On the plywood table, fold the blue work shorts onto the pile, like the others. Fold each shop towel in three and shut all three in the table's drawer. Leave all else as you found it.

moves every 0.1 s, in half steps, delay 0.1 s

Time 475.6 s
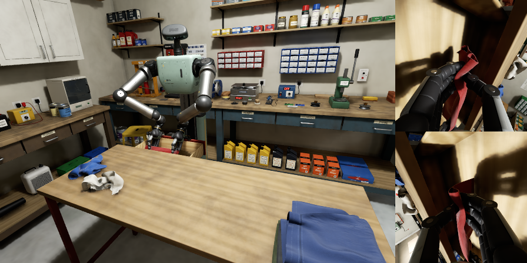C522 R403672599470570435537571560001t500489646i523502645m500508649r477502646e358574620 L451672578470570435479428433002t500510646i523499646m500490649r477497647e506581557

R502534504508500496500 L502534504508500496500
R504532504508500496500 L502532506508500496500
R502532506508500496500 L504532506508500496500
R504530508508500498500 L504530508508500496500
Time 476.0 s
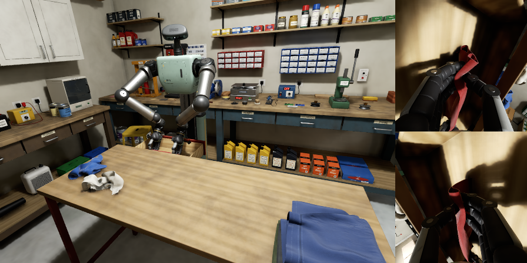C522 R403679600473574439539567563001t500490646i523502645m500508649r477502646e363573616 L451679578472574439477433429002t500510646i523499646m500490649r477497647e502581558

R506528512508500498500e502506502 L504528510508500496500
R504522512508502498500e480508518 L506524512506500498500
R502516510e474506522 L506518512504500498500
R504510508504500498500e482504516 L502512508504500498500
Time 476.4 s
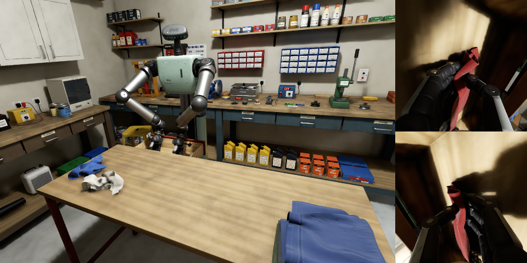C522 R404685602473578443540563567001t500490646i523502645m500508649r477501646e364575616 L452685580474577442475437426002t500509646i523499646m500490649r477497647e499581559

R502506506e490500506 L502506506
Re496498500
hold
hold
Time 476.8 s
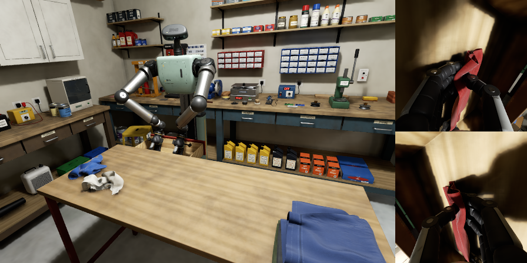C522 R405687603474579444541561568001t500490646i523502645m500508649r477501646e361576619 L452687581474579444475438425002t500509646i523499646m500490649r477497647e499582559

hold
hold
R500494502e514494484 L500494500
R500488500498500500500e528488472 L500488498498500502500
R500480496496500502500e518488478 L500480496496500502500
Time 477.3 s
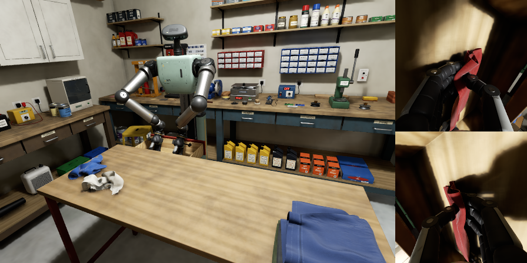C522 R404686603474579444541562568001t500490646i523502645m500508649r477501646e363575617 L452686581474578444475438425002t500509646i523499646m500490649r477497647e499582559

R498474498494500502500e498492496 L500474496496500502500
R496470498494500502500e484492504 L498468496494500502500
R494466496492500502500e480488506 L496464494492498504500
R496464492492500502500 L496464492494498504500
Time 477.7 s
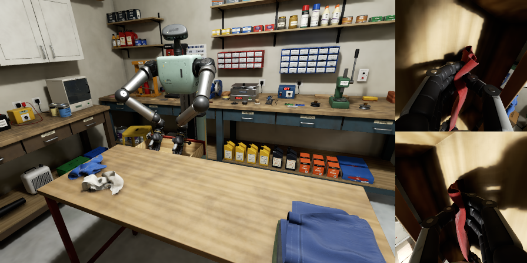C522 R404680602474576441540565565001t500490646i523502645m500508649r477501646e364573615 L452680580473576441476435428002t500509646i523499646m500490649r477497647e502581558

R496464490492500504500 L498464490494500504500
R494466488494500504500 L496464486492500502500
R492466486494500502500 L494466482492500502500
R490468482492500502500 L492470480494500504500
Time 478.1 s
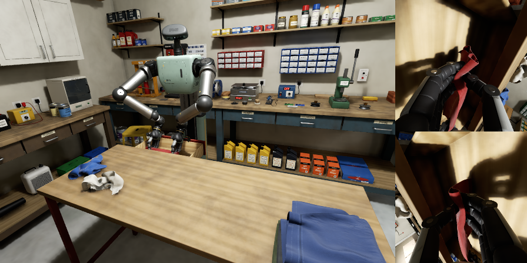C522 R403673599472573437538569562001t500490646i523502645m500508649r477501646e359571618 L450673577472573437478431431002t500509646i523499646m500490649r477497647e507581557

R490472478492500504500 L490472478492500504500
R490480476492500504500 L490478476492500504500
R488484474492500504500 L490484476492500504500
R488488474492500504500 L488488474492500504500
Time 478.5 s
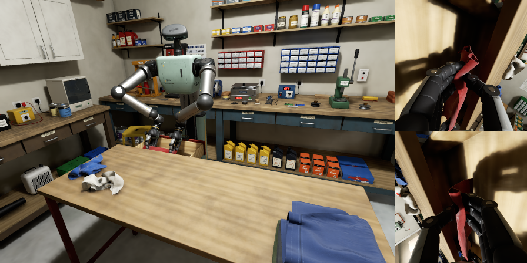C522 R400668594471568433536573558001t500490646i523502645m500508649r477501646e357568618 L448667572470568434480427434002t500509646i523499646m500490649r477497647e508578555

R490490476494500502500 L490492476492500502500
R492494482494500502500 L494494482494500502500
R494494488 L496494490
L498496496
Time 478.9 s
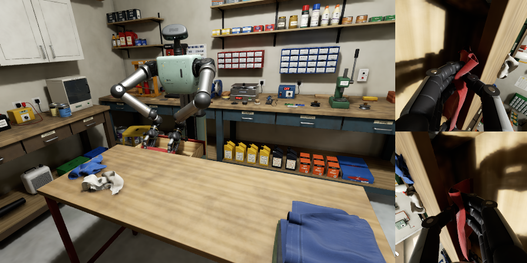C522 R398666589469565430535576555001t500490646i523502645m500508649r477501646e358565615 L446666567468565431481424438002t500509646i523499646m500490649r477497647e504575554

hold
hold
hold
hold
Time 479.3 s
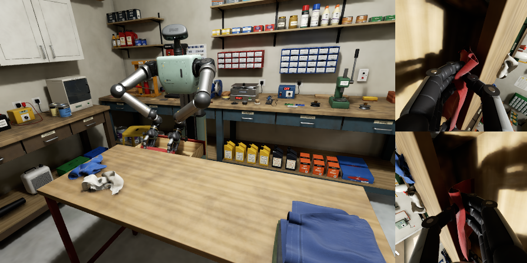C522 R398666588469564430535576555001t500490646i523502645m500508649r477501646e358565615 L445666566468565431481424438002t500509646i523499646m500490649r477497647e504575554

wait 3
R502498506502500498500 L504498506502500500500
R504498512508500496500 L506496510508500498500
R508496518512498494500 L508494518514500496500
R510494524516498492500 L512494524518502494500
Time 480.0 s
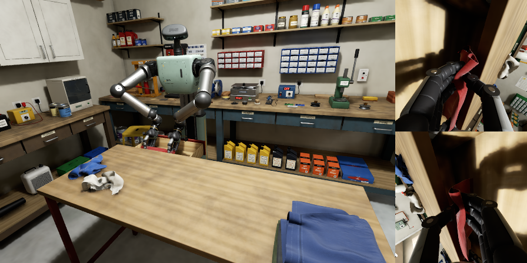C522 R398666589470567432536574557001t500490646i523502645m500508649r477501646e357564616 L446666567469567432480426436002t500509646i523499646m500490649r477497647e506575553

R514492528522498488500 L514494528522502492500
R515494534526498488500 L515492532526502492500
R517494534524498488500 L515492534526502492500
R515494534524498486500e469504539 L515492532526502492500
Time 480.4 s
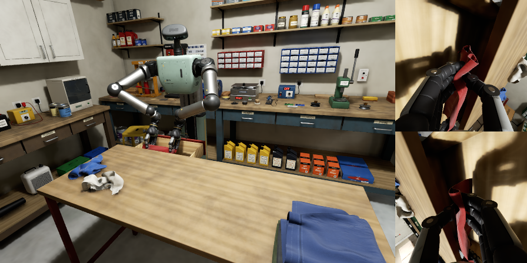C522 R401665595477578442540562568001t500490646i523502645m500508649r477501646e349564623 L449665573472578444476438425002t500509646i523499646m500490649r477497647e521581556

R514494530524498486500e478496524 L516492528526502490500e563592585
R514494526524496488500 L516494526524502492500e519574576
R510496524520498490500 L506494524520502494500e472510504
R506496518516498492500 L508496518516502492500e447452439
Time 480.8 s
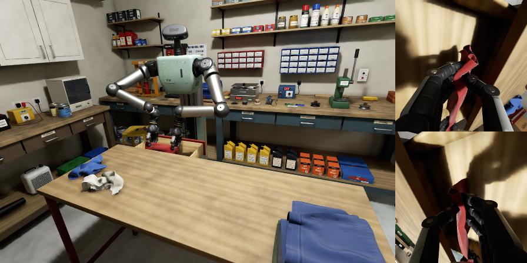C522 R404664602486589457544544578001t500490646i523502645m500508649r477501646e344565630 L452664581477590462471456415002t500509646i523499646m500490649r477497647e534598572

R506496516516500492500 L512498510514502492500r500505498e457440437
R508498518518498490500 L512500514518502492500e479458460
R512498524522496488500 L514498522522504492500e492464470
R512498528524496488500 L514496526526504490500e498462472
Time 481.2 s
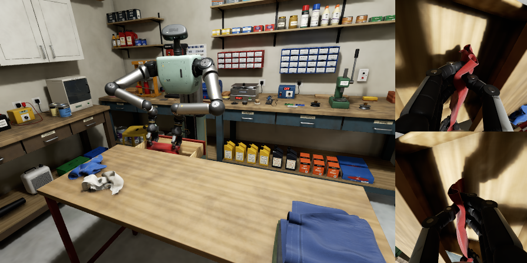C522 R406664606493595469546531583001t500490646i523502645m500509649r477501646e342562630 L453664584481595474468469411002t500509646i523499646m500490649r477497647e526589562

R510498528524496486500 L512498526528506490500e500462474
R510500526524494486500 L512500526528506490500e500464476
R510504526524494486500 L512502526526506492500e500466478
R510504524526494486500 L512502524526506492500e500466480
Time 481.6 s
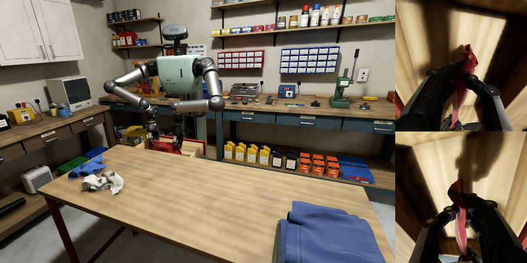C522 R408664612503599486545511589001t500490646i523502645m500509649r477502646e340559632 L456664590488599493463489408002t500509646i523499646m500490649r477497647e526582557

R508504522526494486500 L510502520528506492500e496466480
R508504518524494486500 L508504518528506492500e492468482
R506506514524496486500 L508506514528506490500e492480488
R504506510524496486500 L506508508526506490500e492490494
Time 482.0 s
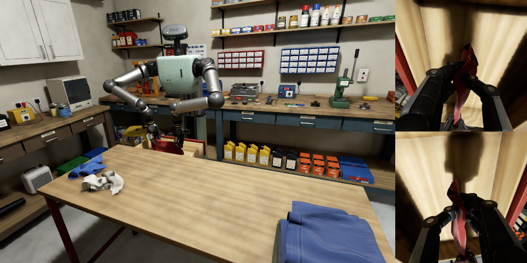C522 R411665616514599505541490591001t500490646i523502645m500509649r477502646e339559633 L458665595494599513459510409002t500509646i523499646m500490649r477497647e524575553

R502508506524494486500 L502508504526504492500e492498498
R500516500522496488500 L498516498524504492500e486504500
R498526494522498490500 L496526494522504492500
R496534490520498492500 L496534490520504492500
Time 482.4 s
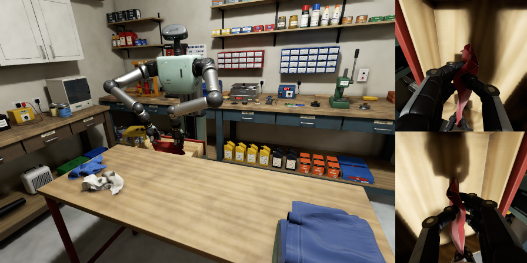C522 R411668618523595522536470589001t500491645i523502645m500509649r477502646e340559632 L459668596502595532458529414002t500508646i523499646m500489650r477497647e522575553

R494536486516498492500 L494534486518502494500
R492532484510498496500 L492532484510500496500
R492526482502498500500 L492528482
R490522478496500502500 L490522478496500502500
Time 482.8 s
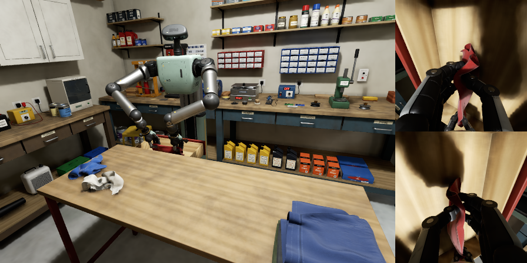C522 R410675615528590534533458585001t500491645i523502645m500509649r477502646e345564627 L458675593507590543458542419002t500508646i523499646m500489650r477498646e517578554

R488520474494502502500 L490518474
R488520472494502502500 L488518474494500502500
R488518474492500504500 L488518472492498504500
R488516474490500504500 L488516472490498504500
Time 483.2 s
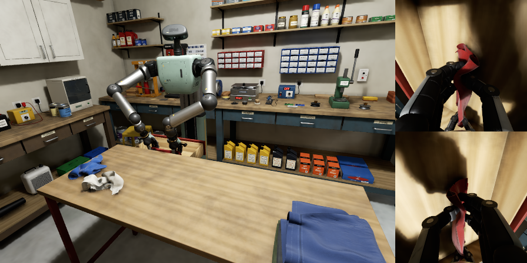C522 R407680609527591531533461586001t500491645i523502645m500509649r477502646e347566626 L455680588506591541458540418002t500508646i523499646m500489650r477498646e514578555

R488514474488502506500 L490514474488498506500
R488512474488502506500 L488512474486498506500
R488512472486502506500 L488512474486498506500
R490512474486502506500 L488512474486498506500
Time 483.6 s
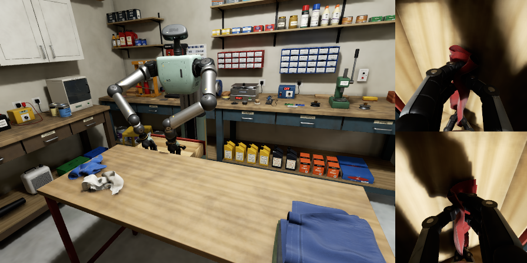C522 R404683603524594524535469588001t500491645i523502645m500509649r477502646e348566625 L452683581502594533458531415002t500508646i523499646m500489650r477498646e513579555

R490510478488502506500 L490510476488498506500
R492508482490502504500 L494508482492498504500
R494506486492502502500 L496506486494500504500
R496502492 L498504492496500502500
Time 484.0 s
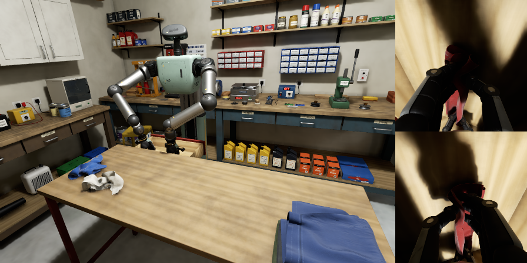C522 R402686598520597516538478590001t500491645i523502645m500509649r477501646e348567626 L450686576498597526458523412002t500508646i523499646m500489650r477498646e514579555

R498500498498500502500
hold
hold
hold
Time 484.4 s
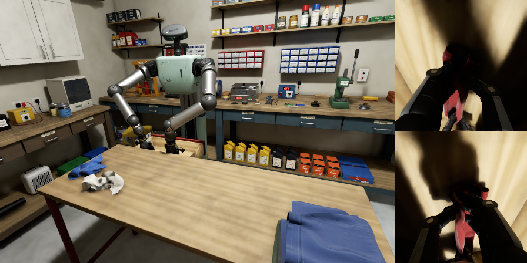C522 R401687596519597514538480590001t500491645i523502645m500509649r477501646e348567626 L450687575498597524458521412002t500508646i523499646m500489650r477498646e514579555

hold
hold
hold
L502498500
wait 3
R498500496496502502500t500510495i500499499m500490495r500497498 L498502496494500502500t500490495i500502499m500512495r500503498
R496502490490502504500t500507497i500501500m500492496r500500499 L496504492488500506500t500493497i500499500m500510496r500501499
R496502492486502506500t500500499i500506501m500499497r500507500 L498502492484498506500t500500499i500494501m500503497r500494500
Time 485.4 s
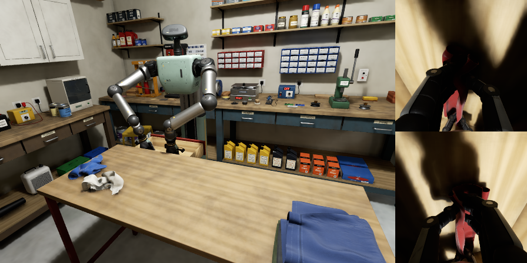C522 R401687596518598512539482590001t500491645i523503645m500509649r477502646e348567626 L449687574497598521457518411002t500509646i523499646m500489649r477498646e514579555

R496500494484502506500i500504501m500498498r500505500 L498500492482498508500t500499499i500496500m500505497r500496500
R498498494484502508500t500497500i500507501m500501498r500508500 L498500494482498506500t500502499i500493500m500502497r500493500
R498498494484502510500t500498500i500503501m500499499r500504501 L496498494482498506500t500500499i500497500m500504497r500497500
R498498494482502512500t500495500i500505501m500503499r500505501 L496498496480498506500t500503499i500495500m500501497r500495500
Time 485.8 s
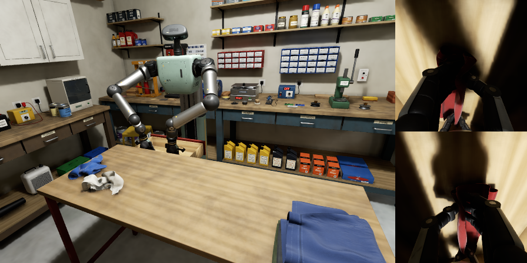C522 R400687593513599500541494591003t500489645i523509646m500510647r477509646e346567628 L448687572492599509458505409004t500511645i523492646m500489648r477492646e517579555

R498496496480504510500t500498500i500502500m500501500r500501500 L498496496478496508500t500502499i500498500m500501498r500498500
R498494496478504510500t500496500i500504500m500505500r500504500 L498494496478496508500t500505499i500495500m500497498r500495500
R498492496478502512500t500499500i500501500m500501500r500501500e500500502 L498494494478498508500i500497500m500498499r500498500
R498492496480502512500t500496500i500504500m500504500r500505500 L498494494478498508500t500506500i500495500m500495500r500495500
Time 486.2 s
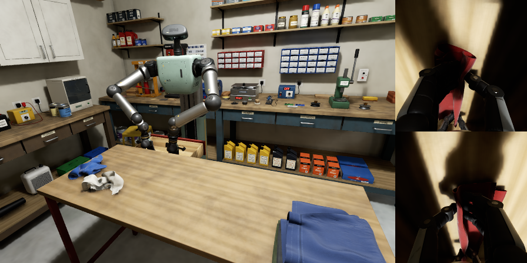C522 R399686592504599485542511590009t500486645i523512647m500512646r477512647e344568631 L447686570486599493460488409008t500514644i523488646m500489645r477488646e520580555

R498492494480502512500t500493500i500507500m500507500r500507500 L500492496478498508500t500507500i500493500m500492501r500493500
R500494498480502512500t500490500i500510500m500510500r500510500 L500492498478498508500t500509500i500490500m500490501r500490500
R502494502480502512500t500489500i500511500m500511500r500511500 L500494502476498506500t500510500i500489500m500489501r500489500
R502494504478502512500t500488500i500512500m500512500r500512500 L500496504476498508500t500511501i500488501m500488501r500488501
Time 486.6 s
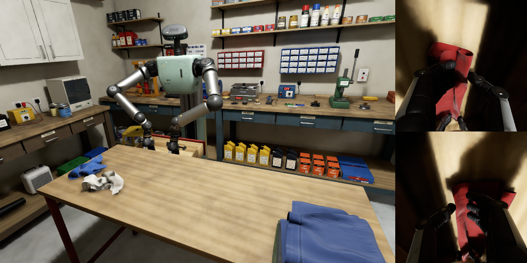C522 R399685590495596471542528586023t500479645i523520647m500520646r477520647e344568632 L447685568481595477462471412024t500522644i523480646m500480646r477480646e523580556

R500496504480502510500t500490500i500509500m500509500r500509500e496516516 L502496504480498508500t500509500i500491500r500491500
R502496504488500506500m500506500 L504496502488498506500t500506500i500494500m500494500r500494500
R502498502
R502498498498500500500
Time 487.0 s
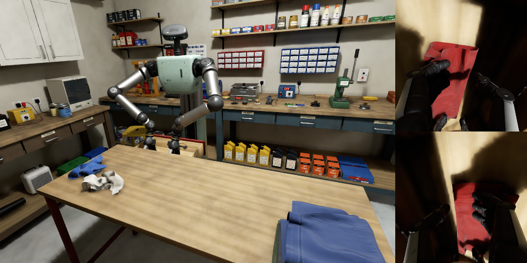C522 R398684591489591461540540582044t500468645i523530647m500530647r477530647e344571634 L447684569477591465465459416044t500531645i523470646m500470647r477470647e524582557

hold
hold
R506498512494500504500t500502500i500498500m500498500r500498500 L502498510492500500500t500499500i500502500m500501500r500502500
R510496524490500510500t500506500i500494500m500495500r500494500 L504496516486500502500t500496500i500505500m500505500r500505500
